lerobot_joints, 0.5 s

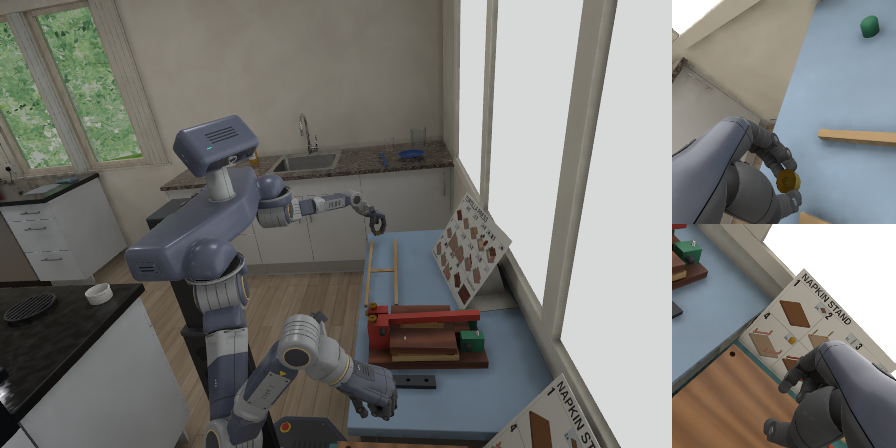R joints 73 45 -41 115 55 -105 -6, 414 -357 243, 0 0 -100, 99 17 0, 18, tips 15 24 125, 16 69 125, 7 44 74, -10 40 66, -22 39 59. L joints 95 67 -83 53 68 -44 0, 368 730 61, 0 0 -100, -75 -66 0, 18, tips 14 -29 124, 24 -62 126, 6 -63 125, -10 -43 56, -22 -42 51. Torso joints 658. Base. Camera 487 -846 887, -18 88 -43, 98 13 -13
{"right_j1.pos": 72.9, "right_j2.pos": 45.4, "right_j3.pos": -41.0, "right_j4.pos": 115.0, "right_j5.pos": 54.6, "right_j6.pos": -104.9, "right_j7.pos": -6.3, "right_grip.pos": 19, "right_thumb_x.pos": 15.0, "right_thumb_y.pos": 23.6, "right_thumb_z.pos": 124.8, "right_index_x.pos": 15.6, "right_index_y.pos": 69.1, "right_index_z.pos": 125.4, "right_middle_x.pos": 6.6, "right_middle_y.pos": 43.7, "right_middle_z.pos": 73.8, "right_ring_x.pos": -9.9, "right_ring_y.pos": 40.0, "right_ring_z.pos": 65.7, "right_little_x.pos": -21.6, "right_little_y.pos": 39.1, "right_little_z.pos": 59.0, "left_j1.pos": 95.0, "left_j2.pos": 66.5, "left_j3.pos": -83.1, "left_j4.pos": 53.0, "left_j5.pos": 67.6, "left_j6.pos": -44.3, "left_j7.pos": -0.5, "left_grip.pos": 19, "left_thumb_x.pos": 14.2, "left_thumb_y.pos": -28.6, "left_thumb_z.pos": 124.4, "left_index_x.pos": 23.5, "left_index_y.pos": -61.7, "left_index_z.pos": 125.7, "left_middle_x.pos": 5.7, "left_middle_y.pos": -62.6, "left_middle_z.pos": 125.2, "left_ring_x.pos": -9.9, "left_ring_y.pos": -43.2, "left_ring_z.pos": 55.7, "left_little_x.pos": -21.8, "left_little_y.pos": -41.9, "left_little_z.pos": 50.9, "t1.pos": 657.9, "forward.pos": 0.0, "left.pos": 0.0, "turn_left.pos": 0.0}

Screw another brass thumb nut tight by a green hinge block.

{"right_j1.pos": 72.8, "right_j2.pos": 45.5, "right_j3.pos": -40.9, "right_j4.pos": 115.0, "right_j5.pos": 54.7, "right_j6.pos": -104.9, "right_j7.pos": -6.2, "right_grip.pos": 18, "right_thumb_x.pos": 15.2, "right_thumb_y.pos": 22.8, "right_thumb_z.pos": 124.8, "right_index_x.pos": 15.5, "right_index_y.pos": 69.0, "right_index_z.pos": 125.4, "right_middle_x.pos": 6.5, "right_middle_y.pos": 43.9, "right_middle_z.pos": 73.9, "right_ring_x.pos": -9.9, "right_ring_y.pos": 39.9, "right_ring_z.pos": 65.7, "right_little_x.pos": -21.4, "right_little_y.pos": 39.1, "right_little_z.pos": 59.0, "left_j1.pos": 96.6, "left_j2.pos": 65.1, "left_j3.pos": -88.7, "left_j4.pos": 77.5, "left_j5.pos": 49.2, "left_j6.pos": -51.9, "left_j7.pos": 28.3, "left_grip.pos": 4, "left_thumb_x.pos": 15.3, "left_thumb_y.pos": -39.6, "left_thumb_z.pos": 121.4, "left_index_x.pos": 22.6, "left_index_y.pos": -56.2, "left_index_z.pos": 124.4, "left_middle_x.pos": 5.7, "left_middle_y.pos": -58.7, "left_middle_z.pos": 123.8, "left_ring_x.pos": -10.0, "left_ring_y.pos": -43.7, "left_ring_z.pos": 55.4, "left_little_x.pos": -21.5, "left_little_y.pos": -41.9, "left_little_z.pos": 50.9, "t1.pos": 657.1, "forward.pos": 0.0, "left.pos": 0.0, "turn_left.pos": 0.0}
